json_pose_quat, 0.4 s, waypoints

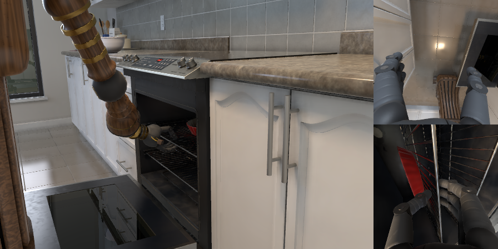R 459 -712 562, 14 -90 -42, 0 42 -91, 13, tips 0 -18 144, 23 14 147, 0 13 147, -23 15 146. L 700 237 788, 0 0 -100, 0 -100 0, 126, tips 0 76 145, 23 -74 147, 0 -74 147, -23 -74 147. Camera -820 -133 975, 87 -44 -24, -46 -89 -3
{"right": {"position": [0.459, -0.712, 0.562], "rotation": [0.058, -0.035, 0.842, -0.536], "gripper": 0.013, "thumb": [0.000, -0.018, 0.144], "index": [0.023, 0.014, 0.147], "middle": [0.000, 0.013, 0.147], "ring": [-0.023, 0.015, 0.146]}, "left": {"position": [0.700, 0.237, 0.788], "rotation": [0.000, -1.000, 0.000, 0.000], "gripper": 0.126, "thumb": [0.000, 0.076, 0.145], "index": [0.023, -0.074, 0.147], "middle": [0.000, -0.074, 0.147], "ring": [-0.023, -0.074, 0.147]}}

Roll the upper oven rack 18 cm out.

{"right": {"position": [0.459, -0.712, 0.561], "rotation": [0.058, -0.035, 0.842, -0.535], "gripper": 0.003, "thumb": [0.000, -0.012, 0.144], "index": [0.023, 0.006, 0.147], "middle": [0.000, 0.010, 0.146], "ring": [-0.023, 0.014, 0.146]}}
